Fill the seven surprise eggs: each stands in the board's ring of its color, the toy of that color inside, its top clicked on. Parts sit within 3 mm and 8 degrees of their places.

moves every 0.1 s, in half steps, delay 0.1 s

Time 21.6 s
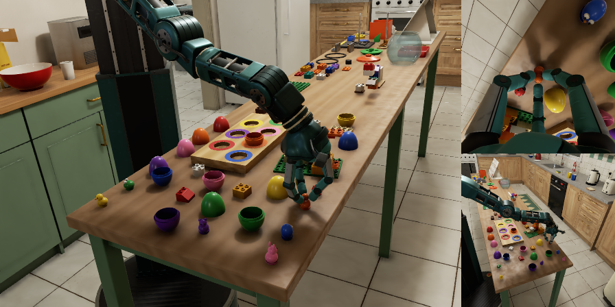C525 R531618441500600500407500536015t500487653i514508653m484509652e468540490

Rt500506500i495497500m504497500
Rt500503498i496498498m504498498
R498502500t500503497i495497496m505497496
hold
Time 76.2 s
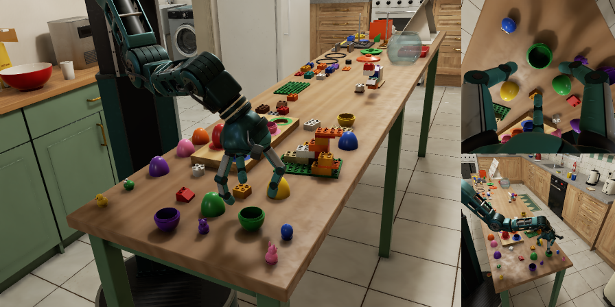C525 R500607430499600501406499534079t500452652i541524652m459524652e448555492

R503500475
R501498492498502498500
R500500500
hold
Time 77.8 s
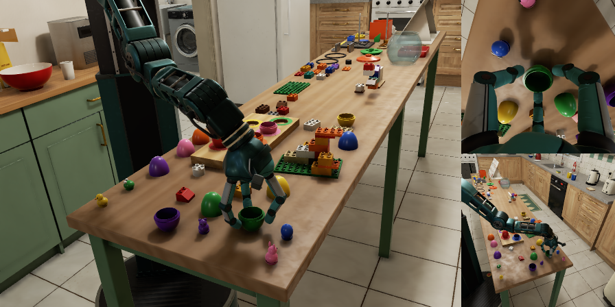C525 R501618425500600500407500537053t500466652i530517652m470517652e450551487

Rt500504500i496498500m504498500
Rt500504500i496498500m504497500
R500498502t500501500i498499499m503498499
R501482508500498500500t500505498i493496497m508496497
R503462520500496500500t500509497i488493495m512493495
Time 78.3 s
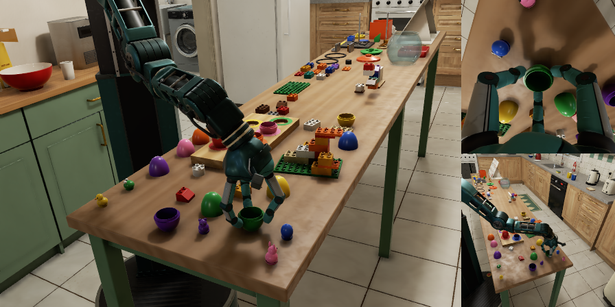C525 R501617426500600500407500536048t500468652i528516652m473516653e449551487

R508448543500492500500i488493496m512493495
R516444568500488502500t500509497
R521446592500484502500
R523454604500482500500
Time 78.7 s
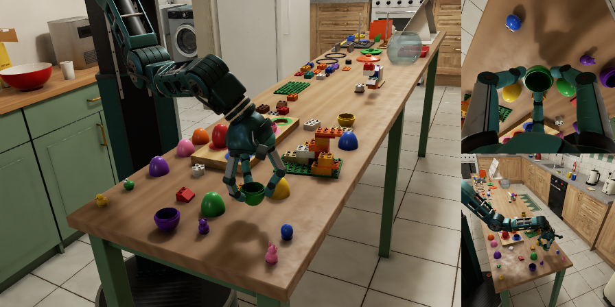C525 R504606438500600499404500529045t500469652i527516652m474515652e448558496

R524468612502480500500
R526478613502476502500
R527488615502474502500
R527496615502474500500
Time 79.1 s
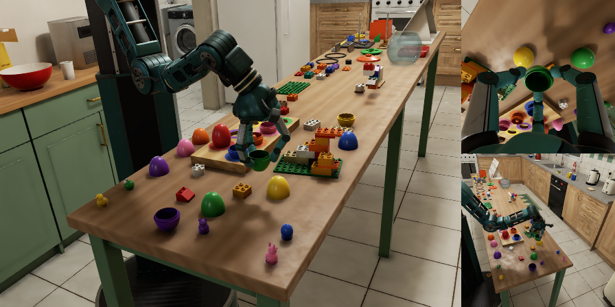C525 R509600462500600499401500513045t500469652i527516652m474515652e447564508

R527500617502474500500
R527502617502472500500
R527502615502470500500
R527500615502470500500
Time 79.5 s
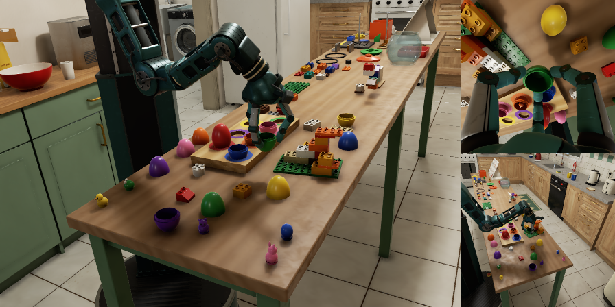C525 R514601486500600500400500493045t500469652i527516652m474515652e446568519

R527500615500468500500
R525500616500468500500
R527500615502468500500
R527500615502468500500
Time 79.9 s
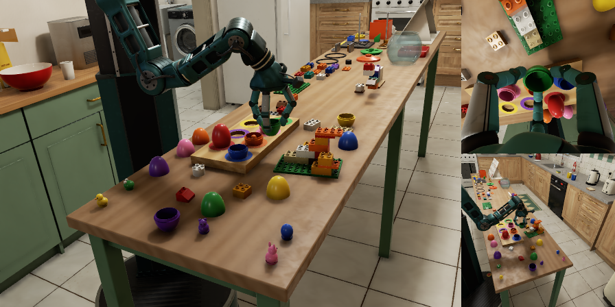C525 R520601510500600499404500470045t500469652i527516652m474515652e446569526

R527500615502468500500
R527500615502468500500
R527500615502468500500
R525500614502470500500
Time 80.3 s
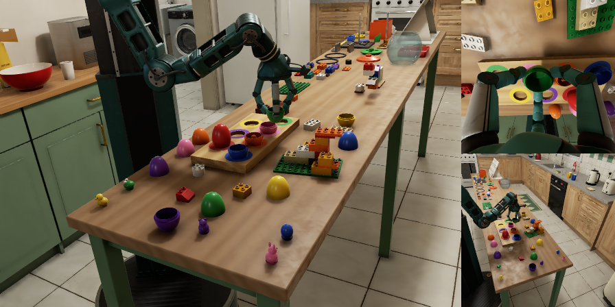C525 R525601534500600500414500449045t500469652i527516652m474515652e450568533

R523498602502474500500
R519500590500476500500
R516500568500482500500
R511500549502488500500
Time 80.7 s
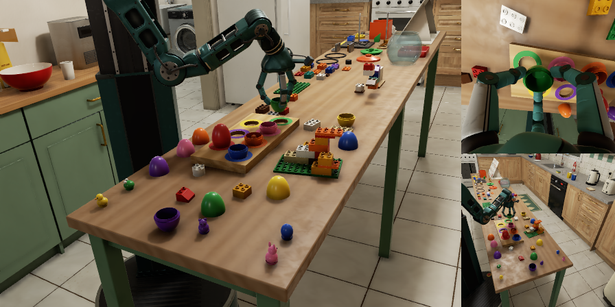C525 R529601554499600499424499435045t500469652i527516652m474515652e454566539

R505498523
R501500508
hold
hold
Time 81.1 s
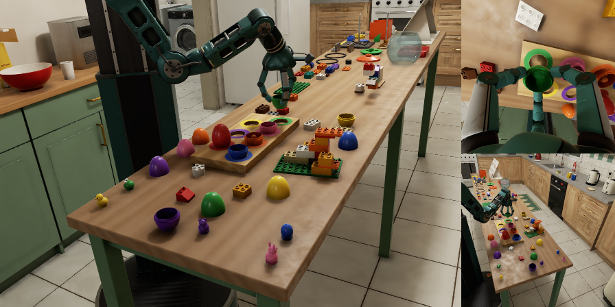C525 R530601557500600500426500433045t500469652i527516652m474515652e455566540

R500520500
R500542500i490493496m510493496
R498554500500498500500i490493496m510493496
R498552498i490492496m510493496
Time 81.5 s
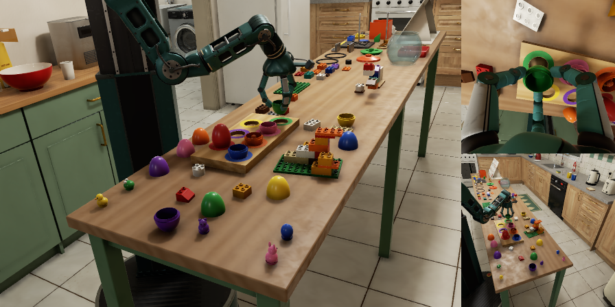C525 R530606557499600500425500433045t500469652i527516652m474515652e454566540

R500542498i490492496m510493496
R500528500i490492496m510493496
R500516500i490492496m510493496
R500510500i490492496m510493496
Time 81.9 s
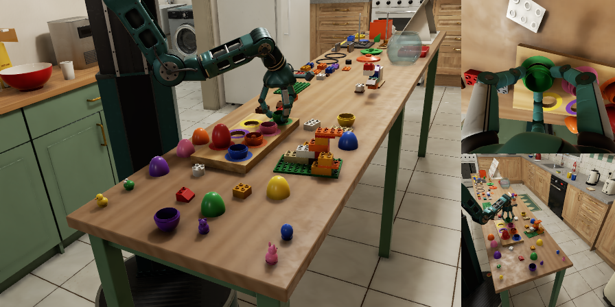C525 R530614557500600500426500433045t500469652i527516652m474515652e452567540

Ri490492496m510493496
Ri490492496m510493496
Ri490492496m510493496
Ri490492496m510493496
Rt500507498i492494498m508495498
Rt500502499i497498499m503498499
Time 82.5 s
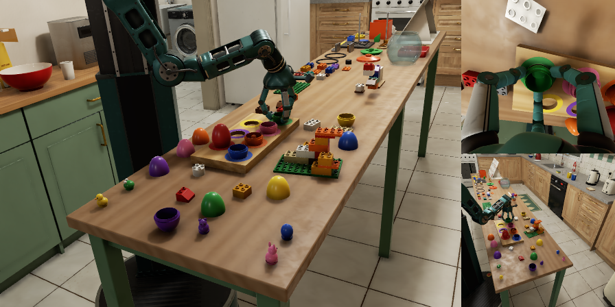C525 R530615557500600500426500433045t500469652i527516652m474515652e452567540

Rt500499500i501500500m499500500
Rt500499500
Rt500498500i501501500m499501500
Rt500498500i502501500m498501500
Rt500494500i505503500m494503500
Rt500494500i506503500m494504500
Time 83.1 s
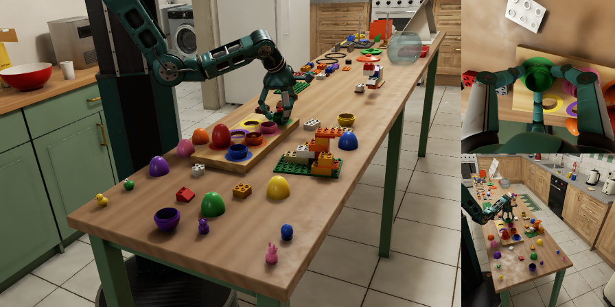C525 R530615557500600500426500433051t500466652i529517652m471517652e452567540

hold
hold
hold
hold
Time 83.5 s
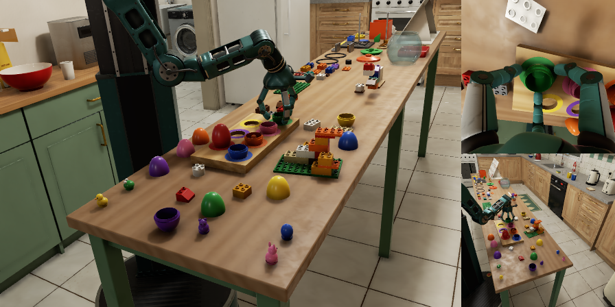C525 R530615557500600500426500433063t500460652i535520652m465520652e452567540

R495482495500502500500t500502500i498499500m502499500
R490462485500504500500t500504500i496498500m504498500
R479448469500506500500
R467442450500508500500t500504500i496498500m504498500
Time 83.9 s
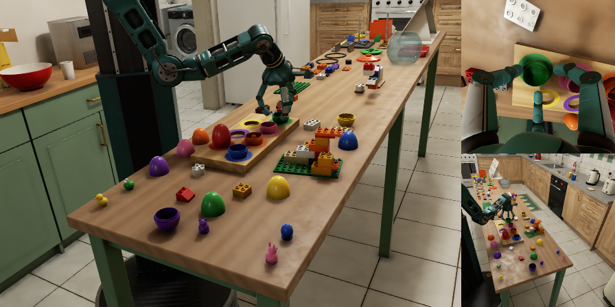C525 R528608553500600500424500435057t500464652i532518652m468518652e451568538

R452442434500510500500t500499500i499500500m501500500
R443446425500510502500t500503500i495497499m505497499
R436456418498510502500t500501500i499499500m501499500
R431466417498512502500i498499500m503499500
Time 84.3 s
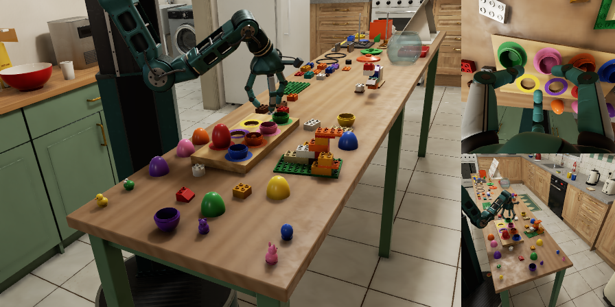C525 R517597539501600500420501440050t500466652i528516652m472516652e445570534

R427482416500514502500t500505499i493496498m507496498
R423492416500514502500t500501500i499499500m501499500
R420498419498514502500t500504499i495497499m505497499
R418500423498516500500t500498501i503502501m496502501
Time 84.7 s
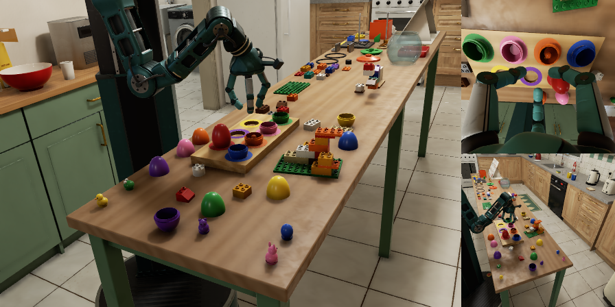C525 R501594521500600500414500448043t500469651i525515651m475514651e434573531

R416500425500518500500i503502501
R413502428500520502500t500498501
R411502430498522502500m498501501
R411500432498524502500
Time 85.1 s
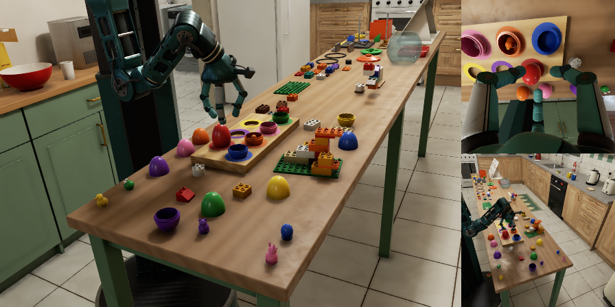C525 R483595506501600501408501461049t500467652i528516652m472516652e424574532

R410500434498526502500
R406502437498528502500
R404502439498532502500
R403504441500534502500
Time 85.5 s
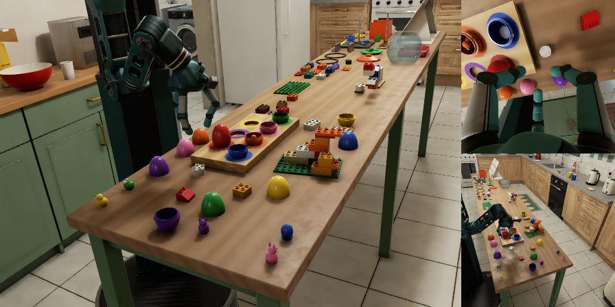C525 R464595493501600500402501480049t500467652i528516652m471516653e419574536

R401512444500536502500
R402522450498538502500
R404536453498538502500
R409544457498536502500
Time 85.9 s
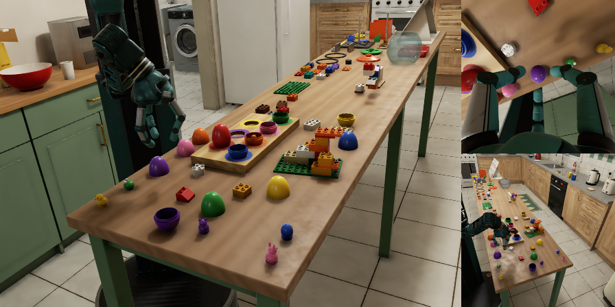C525 R447598484501600500400501504049t500467652i528516652m471516653e418574539

R420548463500532502500
R433546469498528502500
R450538477498520502500
R463528485498514502500
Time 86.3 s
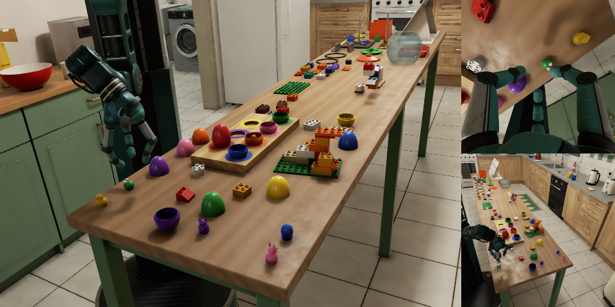C525 R430608476500600500404500527049t500467652i528516652m471516653e419574542

R481514493500508502500
hold
hold
hold
R502520500t500505500i496498500m505497500
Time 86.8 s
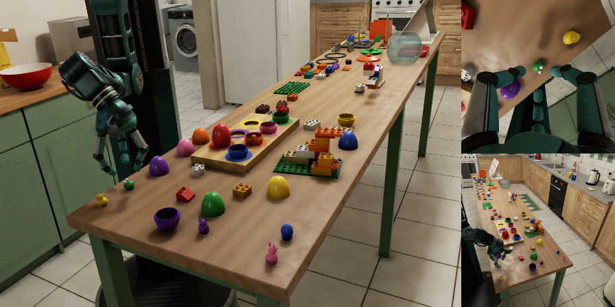C525 R427609475500600500405500530049t500467652i528516652m471516653e419574542

R502540500
R502548500t500505500
R500542500t500505500i496498500m505497500
R500532500t500505500i496498500m505497500
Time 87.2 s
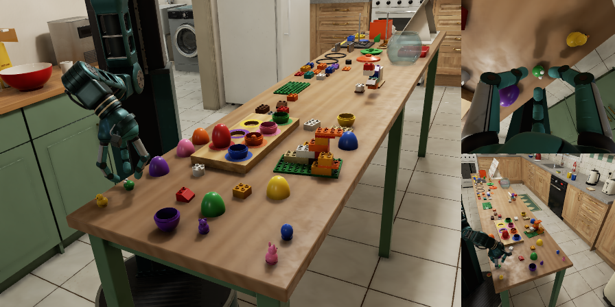C525 R428617475500600501405499530039t500472652i525514652m476514653e419574544

R500522500t500505500i496498500m505497500
Rt500505500i496498500m505497500
R500504500t500505500i496498500m505497500
Rt500505500i496498500m505497500
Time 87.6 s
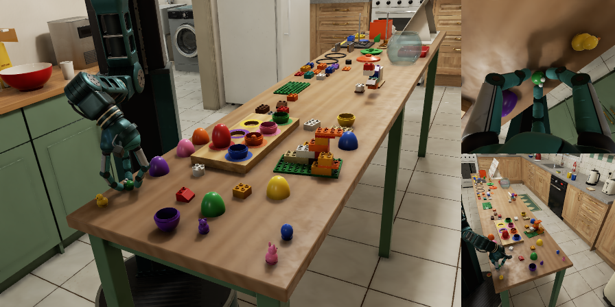C525 R428621475500600500405499530027t500479652i520512652m482510653e419574545

Rt500505500i496498500m505497500
Rt500499500i496498500m501499499
Rt500502499i498499499m503498498
Rt500504498i496498498m506497497
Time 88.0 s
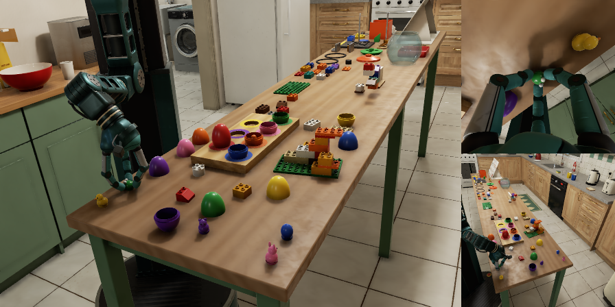C525 R428621475500600500405500530022t500481653i517510653m484509653e419574545

Ri497498498
Rm505497498
R502496500
R506480501500498500500
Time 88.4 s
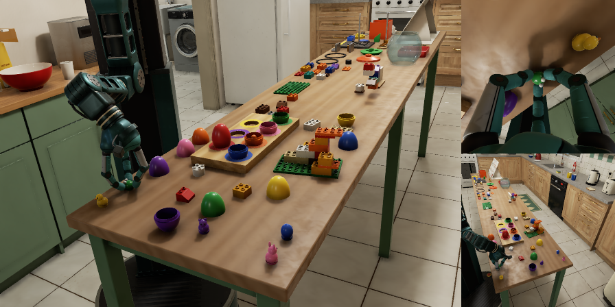C525 R428621475500600500405499530021t500482652i517510652m485509653e419574545

R514460500500494500500
R536442501500486498500
R557432502500478498500
R576428505500474500500
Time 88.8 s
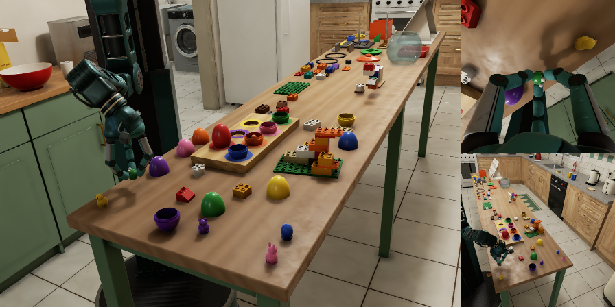C525 R435610475500600500402500521021t500482652i517510652m485509653e418574541

R587430512500470500500
R598442518500468500500
R604456523500468500500
R608472533502468498500
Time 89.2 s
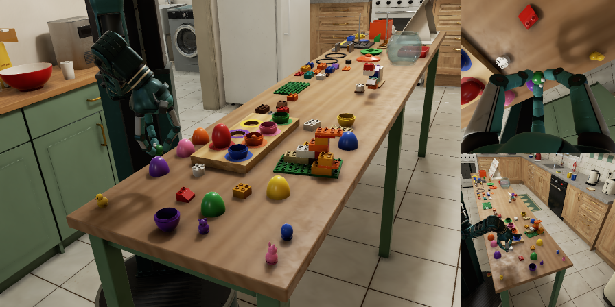C525 R451599478499600499400499502021t500482652i517510652m485509653e418574535

R609486541502470498500
R608496547502470498500
R606500551502472498500
R603502558502474498500
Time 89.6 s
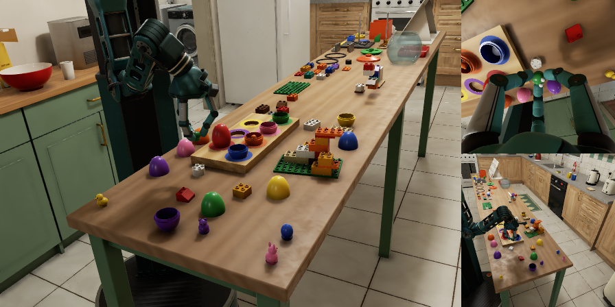C525 R474596487499600500402499480021t500482652i517510652m485509653e423574529

R600502562500476498500
R595500567500478498500
R591500574502480498500
R586502578502482498500
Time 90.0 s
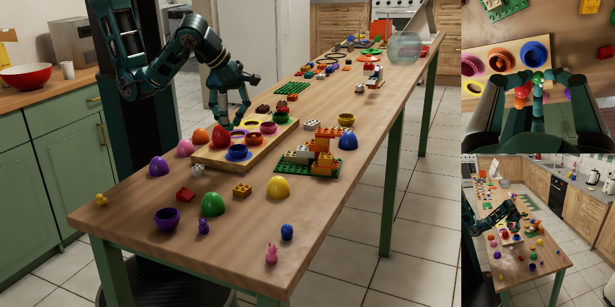C525 R496596503500600500408499462021t500482652i517510652m485509653e433572527

R583502583500482500500
R577502586500482500500
R574500590502482498500
R568502595502482498500
